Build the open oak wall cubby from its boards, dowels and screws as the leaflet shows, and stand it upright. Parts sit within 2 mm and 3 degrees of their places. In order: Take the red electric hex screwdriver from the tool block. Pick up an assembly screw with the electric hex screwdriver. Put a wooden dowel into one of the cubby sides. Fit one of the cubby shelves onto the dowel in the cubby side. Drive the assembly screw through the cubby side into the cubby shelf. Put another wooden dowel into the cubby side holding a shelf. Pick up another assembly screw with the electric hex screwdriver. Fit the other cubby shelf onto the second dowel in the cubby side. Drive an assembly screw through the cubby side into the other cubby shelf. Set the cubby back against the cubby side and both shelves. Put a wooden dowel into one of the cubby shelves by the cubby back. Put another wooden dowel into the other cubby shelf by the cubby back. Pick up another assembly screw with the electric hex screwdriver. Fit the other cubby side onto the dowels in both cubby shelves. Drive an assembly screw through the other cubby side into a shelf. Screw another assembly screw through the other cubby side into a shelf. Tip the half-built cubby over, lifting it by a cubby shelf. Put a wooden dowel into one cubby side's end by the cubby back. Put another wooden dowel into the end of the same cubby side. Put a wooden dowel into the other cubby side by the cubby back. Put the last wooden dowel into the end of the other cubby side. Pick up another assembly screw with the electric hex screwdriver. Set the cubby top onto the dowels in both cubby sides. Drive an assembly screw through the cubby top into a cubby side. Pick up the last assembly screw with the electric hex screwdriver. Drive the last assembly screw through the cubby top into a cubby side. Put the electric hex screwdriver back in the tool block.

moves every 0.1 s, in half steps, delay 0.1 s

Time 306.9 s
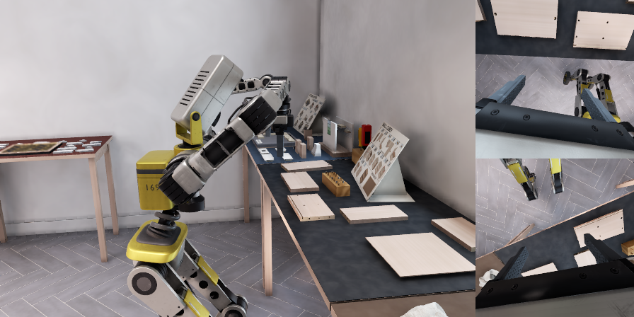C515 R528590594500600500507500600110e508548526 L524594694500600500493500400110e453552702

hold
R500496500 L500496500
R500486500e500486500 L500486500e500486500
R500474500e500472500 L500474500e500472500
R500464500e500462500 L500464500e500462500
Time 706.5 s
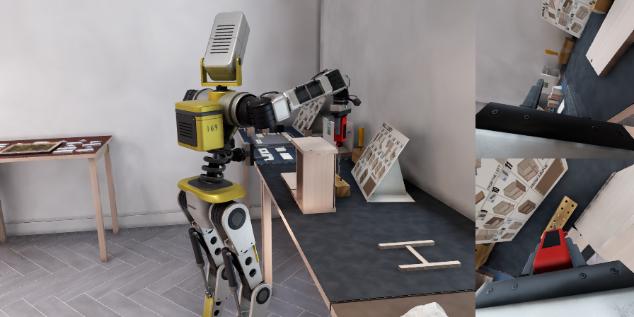C515 R603599705500600501437500422042e579537637 L527631760593502536499600497044e429579761

R503494481
R508490460
R515480434
R519472413
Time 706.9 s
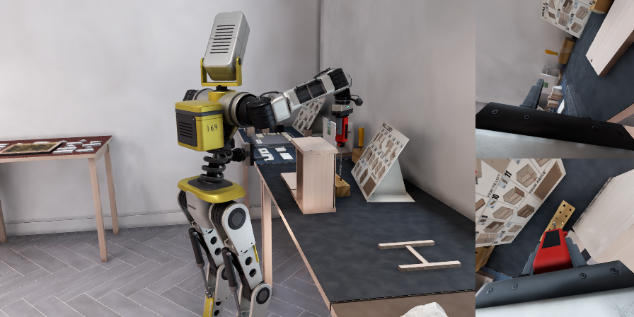C515 R604597699500600501437501422042e580536632 L527631760593502536499600497044e429579761

R520468401
R519470398
R520490404
R518514415
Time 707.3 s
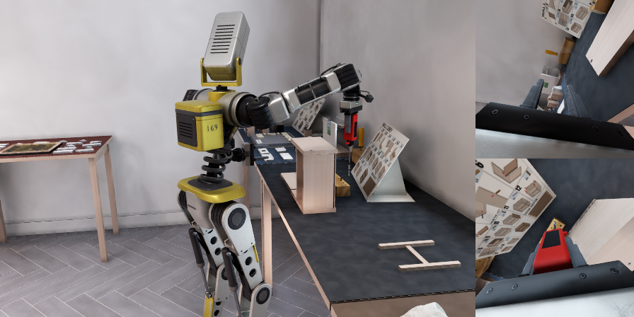C515 R609592677500600501437501422042e584532612 L527631760593502536499600497044e429579761

R511530444
R505534473
R501522490
R501506498
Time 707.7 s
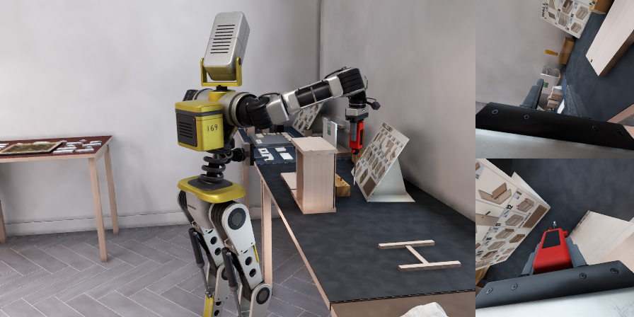C515 R611598667500600501437500422042e585534600 L527631760593502536499600497044e429579761

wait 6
R500496500
hold
hold
hold
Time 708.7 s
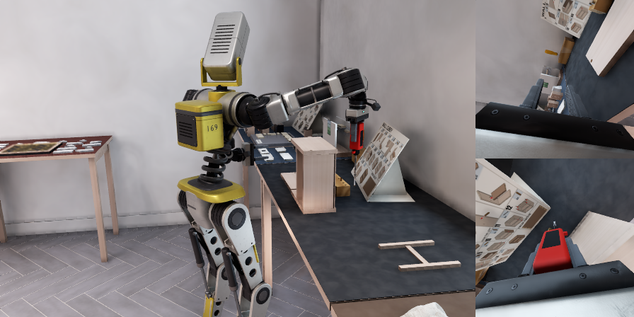C515 R611598667500600501437500422042e585535600 L527631760593502536499600497044e429579761

B496500495
B486500482
L500498497 B473501465
B462502450
